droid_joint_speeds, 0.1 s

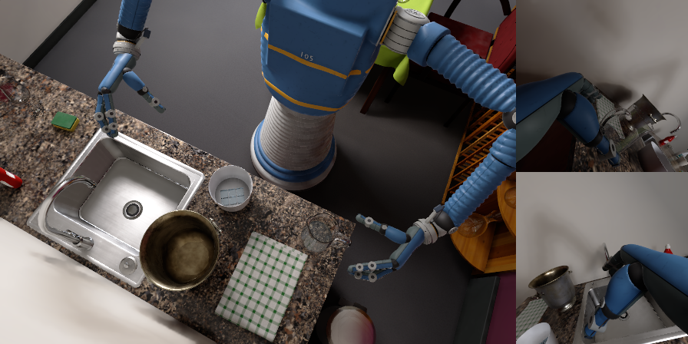R joints 143 8 -36 121 -61 69 85, 679 -411 1207, 42 66 -62, 91 -36 22, 154, tips 26 -17 196, 37 167 199, 7 168 200, -22 168 194. L joints 115 63 10 88 67 -53 -73, 684 462 1040, 22 -95 -22, -98 -22 0, 154, tips 26 17 196, 37 -167 198, 7 -168 200, -22 -169 194. Torso joints 353. Camera 1021 230 2220, -33 -16 -93, -45 89 1

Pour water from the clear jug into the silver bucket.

[0.00, 0.00, 0.00, 0.00, 0.00, 0.00, 0.00, 0.00, 0.000, 0.000, 0.000, 0.000, 0.000, 0.000, 0.000, 0.000, 0.000, 0.000, 0.000, 0.000, -0.02, 0.00, 0.02, 0.00, 0.00, 0.00, -0.02, 0.00, 0.000, 0.000, 0.000, 0.000, 0.000, 0.000, 0.000, 0.000, 0.000, 0.000, 0.000, 0.000, 0.000]
